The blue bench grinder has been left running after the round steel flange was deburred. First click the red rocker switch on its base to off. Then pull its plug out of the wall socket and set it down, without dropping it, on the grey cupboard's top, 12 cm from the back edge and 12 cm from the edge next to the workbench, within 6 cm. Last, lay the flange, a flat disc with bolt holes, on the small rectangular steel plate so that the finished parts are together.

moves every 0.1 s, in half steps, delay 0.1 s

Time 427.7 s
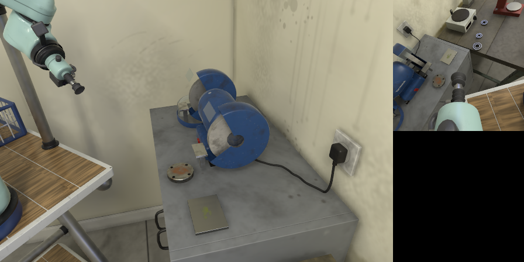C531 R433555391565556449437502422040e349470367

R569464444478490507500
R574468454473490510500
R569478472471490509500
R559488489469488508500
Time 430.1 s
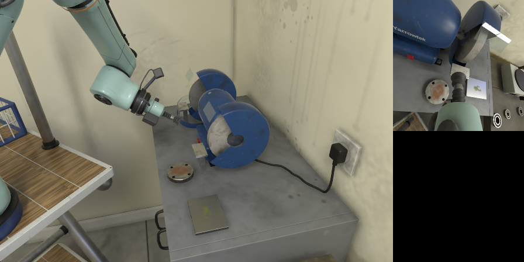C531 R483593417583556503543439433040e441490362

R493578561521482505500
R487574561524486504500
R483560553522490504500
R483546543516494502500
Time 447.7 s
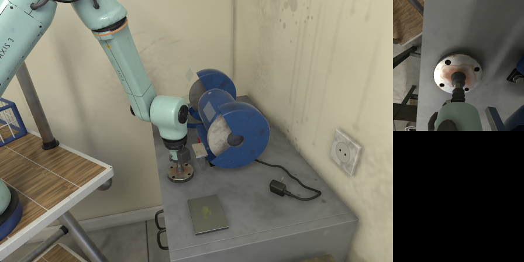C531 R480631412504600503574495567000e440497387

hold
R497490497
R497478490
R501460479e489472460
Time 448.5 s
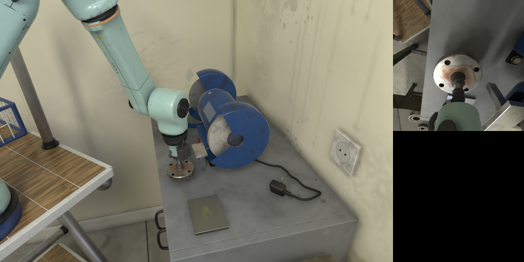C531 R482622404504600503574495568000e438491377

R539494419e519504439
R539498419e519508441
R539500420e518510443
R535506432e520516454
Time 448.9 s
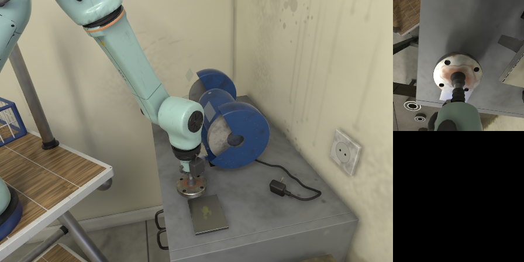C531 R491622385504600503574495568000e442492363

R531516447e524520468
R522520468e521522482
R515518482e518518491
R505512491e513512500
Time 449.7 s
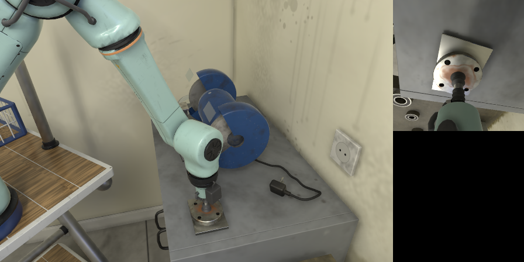C531 R499629372504600503574495568000e449498355

hold
hold
R497502501500500500530
hold
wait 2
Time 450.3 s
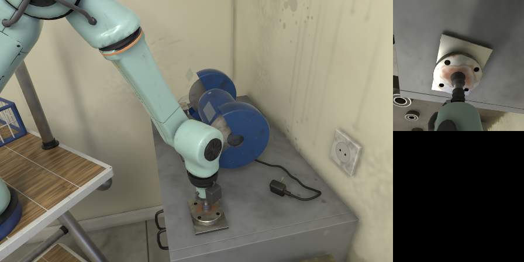C531 R499629372504600503574495568000e449498355

hold
hold
R498490499501500498500
R498476499502500494500
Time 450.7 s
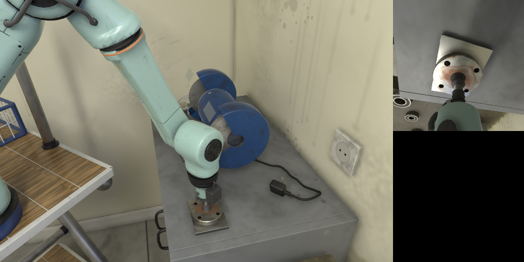C531 R499629372504600503574495568040e450499356

R498454499506500489500
R499434497510500482500
R499428496514500477500
R498434495517500476500
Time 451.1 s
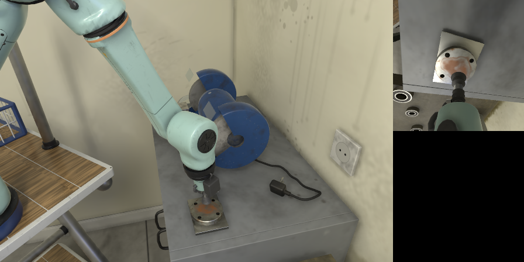C531 R499620372512599508573486567040e442492354

R499440491517500476500
R501444492515500476500
R500452494514500477500
R499464496510500482500
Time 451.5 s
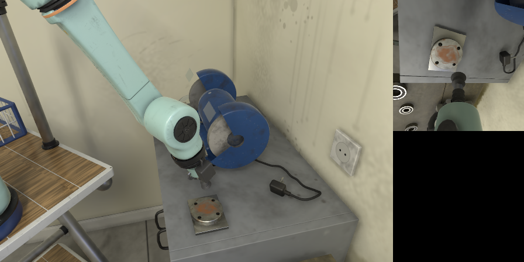C531 R499607370530593519568465564040e431483349

R499478497506500489500
R498490499
hold
hold
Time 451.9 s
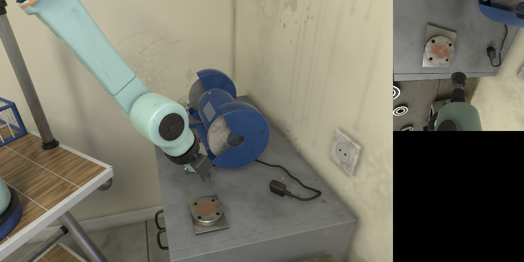C531 R499601369538589524565456562040e426480347

R498498499
hold
hold
hold
hold
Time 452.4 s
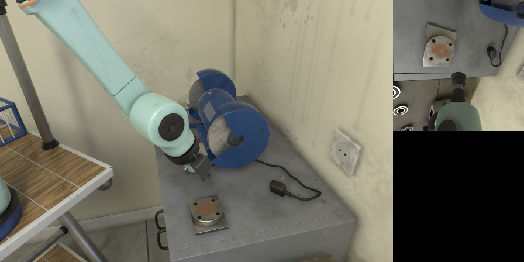C531 R499601369538589524565456562040e426480347

hold
hold
hold
hold
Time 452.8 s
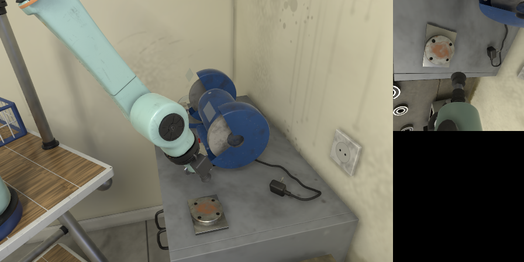C531 R499602369538589524565456562040e426480347

hold
hold
hold
hold
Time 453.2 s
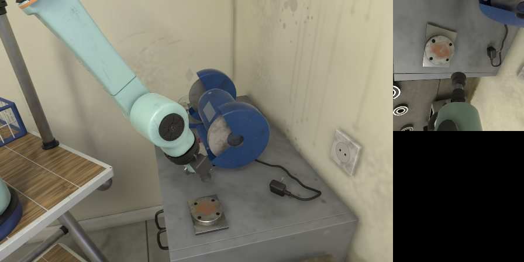C531 R499602369538589524565456562040e426480347

done
